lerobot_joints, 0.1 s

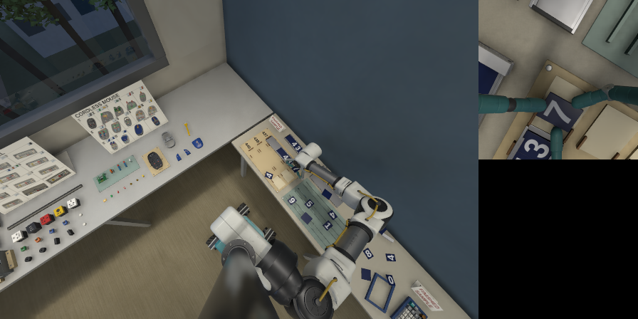R joints 78 13 -115 89 76 -62 -88, 540 43 -17, 2 2 -100, -99 17 -1, 37, tips 0 -23 165, 22 12 167, -23 11 168. Torso joints 454. Base. Camera 21 34 1145, 26 25 -93, 69 -72 0
{"j1.pos": 77.9, "j2.pos": 12.6, "j3.pos": -114.5, "j4.pos": 88.8, "j5.pos": 76.1, "j6.pos": -62.2, "j7.pos": -87.7, "grip.pos": 21, "thumb_x.pos": 0.0, "thumb_y.pos": -22.8, "thumb_z.pos": 165.3, "index_x.pos": 22.5, "index_y.pos": 11.7, "index_z.pos": 167.4, "middle_x.pos": -23.5, "middle_y.pos": 11.1, "middle_z.pos": 167.6, "t1.pos": 453.7, "forward.pos": 0.0, "left.pos": 0.0, "turn_left.pos": 0.0}

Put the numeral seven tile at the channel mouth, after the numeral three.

{"j1.pos": 77.9, "j2.pos": 12.6, "j3.pos": -114.6, "j4.pos": 88.8, "j5.pos": 75.9, "j6.pos": -62.1, "j7.pos": -87.7, "grip.pos": 24, "thumb_x.pos": 0.0, "thumb_y.pos": -25.8, "thumb_z.pos": 165.3, "index_x.pos": 25.5, "index_y.pos": 13.7, "index_z.pos": 167.4, "middle_x.pos": -25.2, "middle_y.pos": 12.2, "middle_z.pos": 167.6, "t1.pos": 453.7, "forward.pos": 0.0, "left.pos": -0.1, "turn_left.pos": 0.0}
